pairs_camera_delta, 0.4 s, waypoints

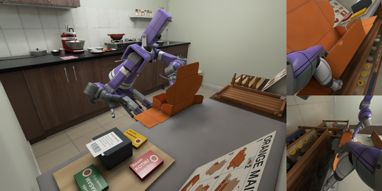R -122 100 862, 52 79 -32, 77 -27 58, 96, tips 15 -12 123, 21 105 124, 4 95 126, -13 87 123. L 211 33 1029, 3 96 27, -17 -26 95, 45, tips 15 -8 122, 13 -92 125, 6 -44 69, -10 -41 61. Base. Camera 1238, 0 -90 -43

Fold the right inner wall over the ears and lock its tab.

R: position x=+1 y=+9 z=+1 rotation rx=-0.7 ry=+0.3 rz=-0.7 thumb thumb_x=+0 thumb_y=+0 thumb_z=+0 index index_x=+0 index_y=+1 index_z=+0 middle middle_x=+0 middle_y=+12 middle_z=+0 ring ring_x=+1 ring_y=+20 ring_z=-2 | L: position x=+1 y=+11 z=+6 rotation rx=+2.7 ry=-0.3 rz=+0.4 grip=-3 thumb thumb_x=-1 thumb_y=-1 thumb_z=+0 index index_x=+2 index_y=+5 index_z=+1 middle middle_x=+0 middle_y=+0 middle_z=+0 ring ring_x=+0 ring_y=+0 ring_z=+0 | base forward=+0 left=+0 turn_left=+0.0
